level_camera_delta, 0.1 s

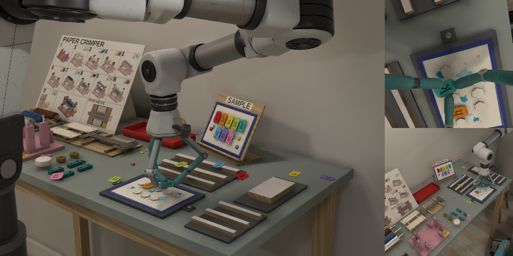R -52 501 1117, 4 100 0, -100 4 -8, 21, tips 0 -17 167, 14 8 166, -15 9 167. Base. Camera 510, 0 29 96, 100 0 0

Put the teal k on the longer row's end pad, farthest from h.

R510506483500527500485t500502499i499499500m503497498 B500500500
